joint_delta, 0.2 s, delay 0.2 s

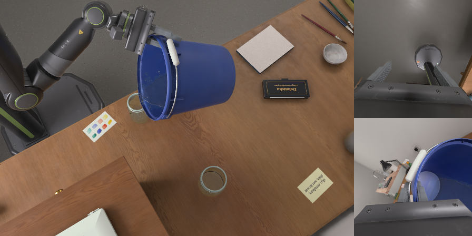R joints -8 9 127 -45 -64 94, 457 -417 317, 68 -69 -24, -62 -37 -69, 18. L joints -11 147 141 125 -41 38, 311 320 458, 0 0 -100, 0 -100 0, 110. Torso joints 843. Camera 187 -844 1053, 20 31 -93, 85 -53 1

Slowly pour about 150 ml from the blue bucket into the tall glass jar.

R491491503477523509483 L501497501497498502500
